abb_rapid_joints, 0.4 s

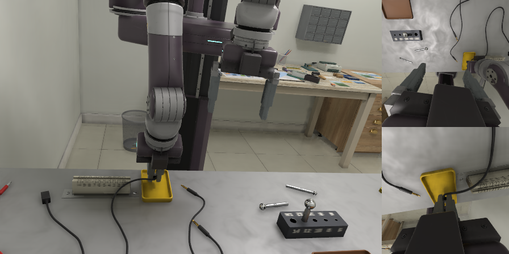R joints -21 81 2 73 4 44 6, 416 -39 856, -34 -8 -94, 21 -98 0, 9. L joints -10 31 22 93 0 34 10, 466 117 1068, 0 0 -100, 0 -100 0, 94. Torso joints 869. Camera 1033 20 1264, -92 2 -40, -4 99 13
T_ROB_R: MoveAbsJ [-21.2,81.4,1.6,73.2,4.1,43.6,5.6], vmax, fine, tool0;
T_ROB_R: g_MoveTo 8.7;
T_ROB_L: MoveAbsJ [-10.1,30.6,22.5,92.7,-0.1,34.1,10.2], vmax, fine, tool0;
T_ROB_L: g_MoveTo 94.0;
Set_torso [869.4];

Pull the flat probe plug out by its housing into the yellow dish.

T_ROB_R: MoveAbsJ [-21.4,83.9,1.5,70.9,4.2,43.6,5.7], vmax, fine, tool0;
T_ROB_R: g_MoveTo 0.0;
T_ROB_L: MoveAbsJ [-10.1,30.7,22.5,92.7,0.0,34.1,10.1], vmax, fine, tool0;
